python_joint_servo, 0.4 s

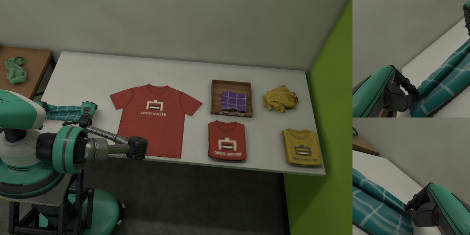R joints 44 53 -77 126 -23 -61 87, 481 -88 822, 52 10 -85, 83 15 53, 0, tips 15 45 123, 22 53 126, 3 48 125, -13 47 121, -28 49 109. L joints 23 64 -59 133 -29 -54 87, 449 148 823, 53 -9 -84, -83 13 -54, 0, tips 12 -42 123, 22 -48 125, 9 -54 127, -12 -47 121, -28 -49 109. Torso joints 230. Base. Camera -512 -664 2262, 57 4 -82, 10 -99 2
right.servo_j([0.774, 0.926, -1.347, 2.197, -0.409, -1.066, 1.511])
right.gripper.move(0.000)
right.move_thumb(0.015, 0.045, 0.123)
right.move_index(0.022, 0.053, 0.126)
right.move_middle(0.003, 0.048, 0.125)
right.move_ring(-0.013, 0.047, 0.121)
right.move_little(-0.028, 0.049, 0.109)
left.servo_j([0.396, 1.123, -1.024, 2.323, -0.499, -0.935, 1.514])
left.gripper.move(0.000)
left.move_thumb(0.012, -0.042, 0.123)
left.move_index(0.022, -0.048, 0.125)
left.move_middle(0.009, -0.054, 0.127)
left.move_ring(-0.012, -0.047, 0.121)
left.move_little(-0.028, -0.049, 0.109)
torso.move(0.230)
base.move(0.000, 0.000, 0.000)

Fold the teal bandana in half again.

right.servo_j([0.873, 0.907, -1.313, 2.188, -0.068, -1.107, 1.338])
right.move_thumb(0.020, 0.080, 0.102)
right.move_index(0.019, 0.028, 0.114)
right.move_middle(0.005, 0.037, 0.118)
right.move_little(-0.028, 0.050, 0.109)
left.servo_j([0.533, 1.107, -1.013, 2.308, -0.114, -0.975, 1.295])
left.move_thumb(0.021, -0.078, 0.103)
left.move_index(0.018, -0.027, 0.114)
left.move_middle(0.004, -0.040, 0.119)
left.move_little(-0.028, -0.050, 0.109)
